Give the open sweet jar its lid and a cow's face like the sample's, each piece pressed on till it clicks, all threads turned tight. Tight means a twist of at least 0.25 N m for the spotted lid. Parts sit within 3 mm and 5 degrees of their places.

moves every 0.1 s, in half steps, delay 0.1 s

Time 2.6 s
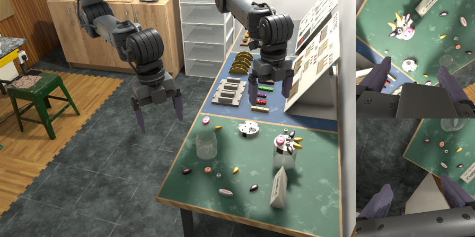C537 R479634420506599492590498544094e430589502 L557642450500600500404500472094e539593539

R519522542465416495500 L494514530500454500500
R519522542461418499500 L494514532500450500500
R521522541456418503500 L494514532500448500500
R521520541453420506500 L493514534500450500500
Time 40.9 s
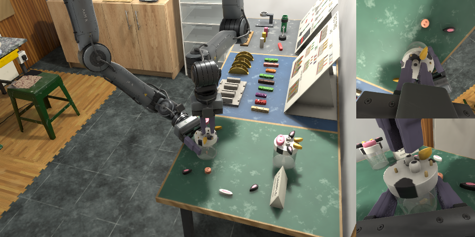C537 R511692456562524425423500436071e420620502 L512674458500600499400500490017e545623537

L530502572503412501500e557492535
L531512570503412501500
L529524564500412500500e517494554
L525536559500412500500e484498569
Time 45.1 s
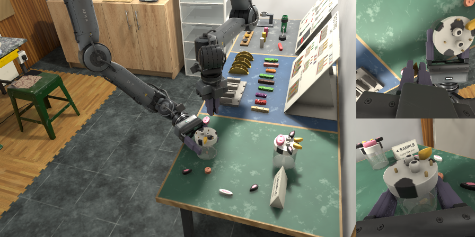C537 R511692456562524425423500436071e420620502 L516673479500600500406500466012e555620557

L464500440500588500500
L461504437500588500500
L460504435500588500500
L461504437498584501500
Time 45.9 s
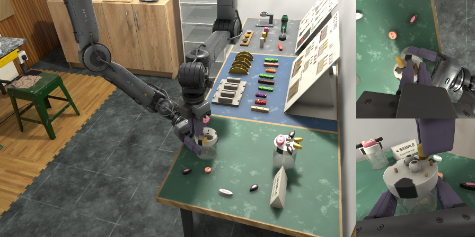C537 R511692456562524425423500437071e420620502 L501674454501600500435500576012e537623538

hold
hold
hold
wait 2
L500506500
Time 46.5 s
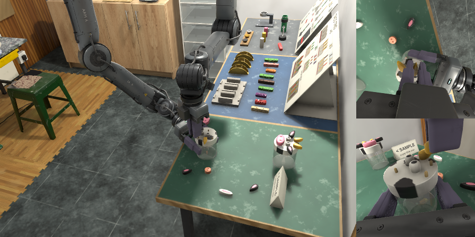C537 R511692456562524425423500437071e420620502 L500674453500600500439500579012e535623536

L499514498
L499516498498500501500
L500514500
L501516502
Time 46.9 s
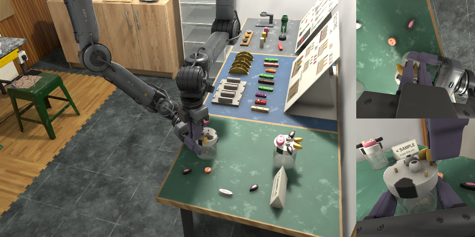C537 R511692456562524425423500436071e420620502 L500677453500600500439500579012e535623536

L500518500
L500520500
L500528500
L501530502
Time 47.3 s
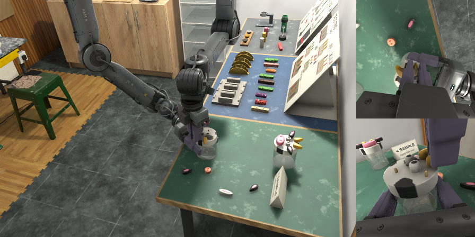C537 R511692456562524425423501437071e420620502 L500678453501600500439500579012e535623536

L501526502
L501510502
L501496502
L501492502
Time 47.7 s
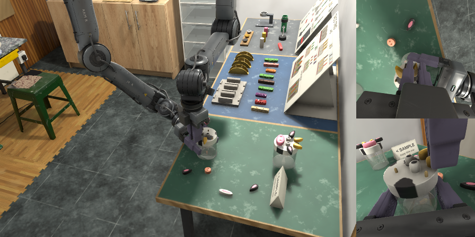C537 R511692456562524425423501437071e419620502 L500679453500600500439500579012e535623536

hold
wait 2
L500496500502500499510
L500496500502500499505
hold
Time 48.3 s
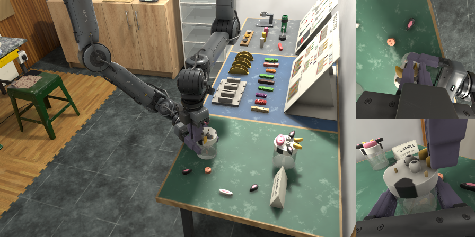C537 R511691456562524425423501437071e420620502 L500678453500600500439500579012e535623537

hold
hold
hold
L498496494500502500500
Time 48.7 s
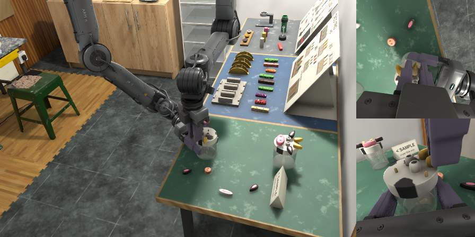C537 R511692456562524425423500436071e420620502 L500678453500600500439500579017e535623537

L491484486500508500500
L477490470500520500500
L463514449500534500500
L459538442500540500500
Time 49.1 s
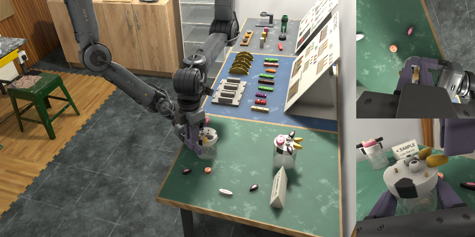C537 R511692456562524425423500437071e420620502 L496677448500600500449500586017e533622533

L463554449500540500500
L472554463500534500500
L483540474500524500500
L490524484498514501500
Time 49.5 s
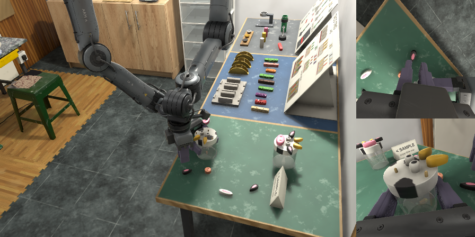C537 R511692456562524425423500437071e420620502 L489687438501600500474500597017e527619520

L495510493
hold
hold
hold
hold
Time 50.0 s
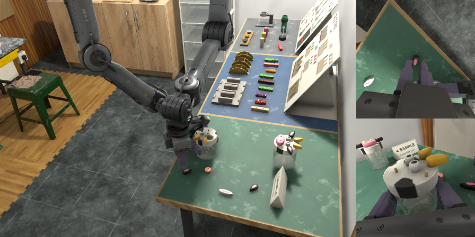C537 R511692456562524425423500436071e420620502 L488689436500600500478500598017e526618517

L505502502502496499500
L510502505503492501500
L508500504501494502500
hold
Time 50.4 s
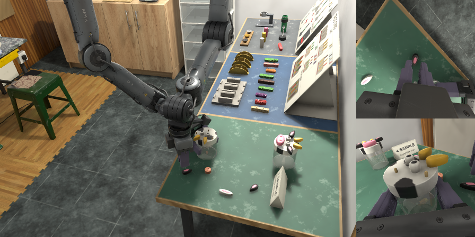C537 R511692456562524425423500436071e420620502 L489690437500600501475499597017e526618518

hold
hold
L504514501499500498513
L509530501
L509536501
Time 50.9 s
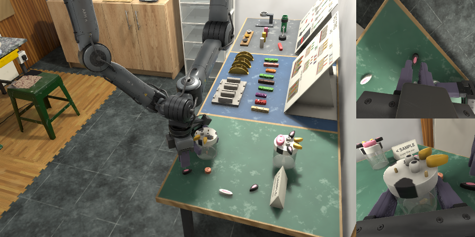C537 R511692456562524425423500436071e420620502 L490691437500600500475500597017e526618518

L506534500
L502532499
L500526500
L500514500
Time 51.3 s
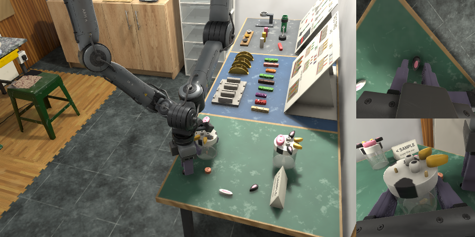C537 R511692456562524425423500437071e420620502 L491698437500600500475500597030e526618517

hold
L500500500
hold
L500500500500500500470
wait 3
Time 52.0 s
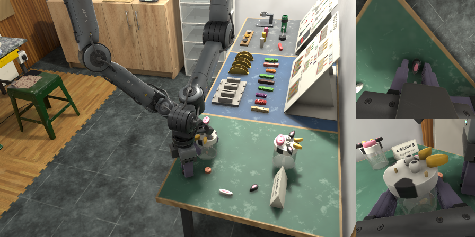C537 R511692456562524425423500437071e420620502 L491700437500600500475500597030e526618516

hold
hold
L500496500
L503474501500508500500
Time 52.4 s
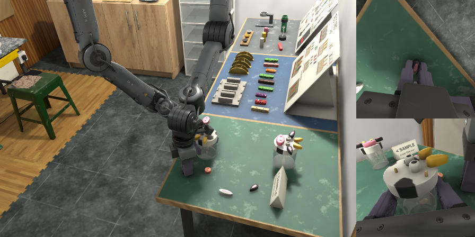C537 R511692456562524425423500436071e420620502 L491700437500600500475500597015e526618516

L505448502500522500500
L510420505500546500500
L518402509500568500500
L536408519502582499500
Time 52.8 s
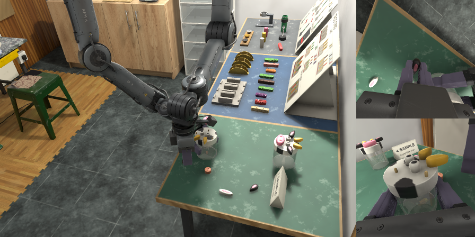C537 R511692456562524425423500436071e420620502 L493686438500600499500501600015e529619519

L552426528502588499500
L573460540502586499500
L584490547502578499500
L573504540500560500500
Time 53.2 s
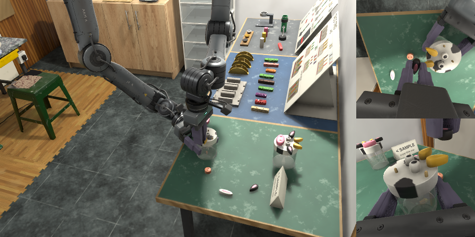C537 R511692456562524425423500436071e420620502 L506673445500600500561500579015e529621529

L552504526500540500500e505504532
L525504512502520499500
hold
hold
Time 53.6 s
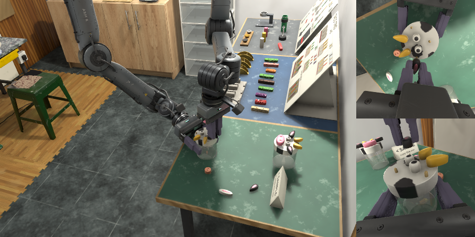C537 R511692456562524425423500436071e420620502 L516674450500600500579500561015e529622536

L500500500500500500500
L500500500
L500506500
L499512498
L500514500
